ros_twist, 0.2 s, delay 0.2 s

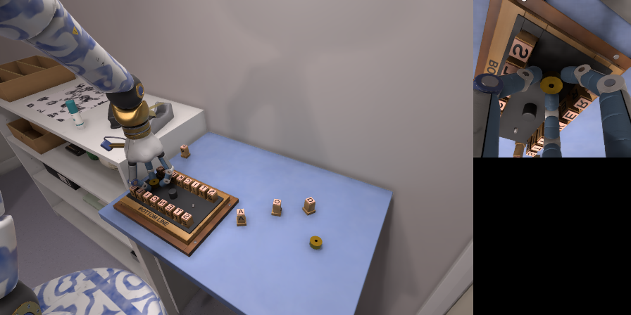R 423 239 51, 0 0 -100, 100 0 0, 26, tips 0 -22 146, 18 10 146, -19 10 146. Base. Camera 131 -263 510, 64 49 -60, 57 -82 -6

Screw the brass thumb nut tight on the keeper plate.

twist: {linear: {x: 0.000, y: 0.001, z: 0.056}, angular: {x: 0.00, y: 0.00, z: 0.00}}
gripper: {position: 0.030}
thumb: {thumb_x: 0.000, thumb_y: -0.007, thumb_z: 0.000}
index: {index_x: 0.005, index_y: 0.003, index_z: 0.003}
middle: {middle_x: -0.006, middle_y: 0.004, middle_z: 0.000}
cmd_vel: {linear: {x: 0.000, y: 0.000}, angular: {z: 0.00}}
